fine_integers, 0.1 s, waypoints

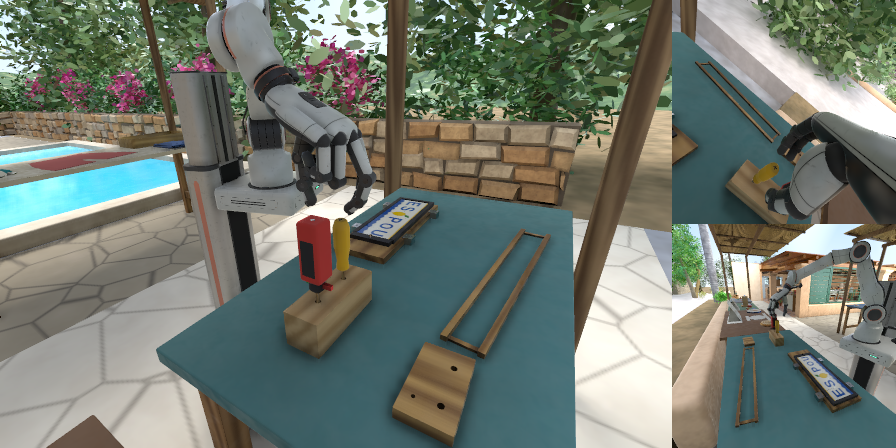R 449 -471 235, 0 1 -100, 99 -13 0, 61, tips 21 25 177, 34 108 178, 9 108 178, -14 57 94, -30 56 84. Base. Camera 638 -987 419, -30 87 -39, 95 32 -4
44947,-47079,23495,-23554,-20665,-112,6133,2144,2497,17674,3361,10753,17823,888,10768,17806,-1416,5702,9362,-3036,5566,8436,0,0,0

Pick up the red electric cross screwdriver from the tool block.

44782,-53100,26632,-24058,-20166,-11,6036,2139,2534,17641,3364,10694,17832,892,10724,17817,-1392,5656,9315,-3007,5568,8446,-12,2,0
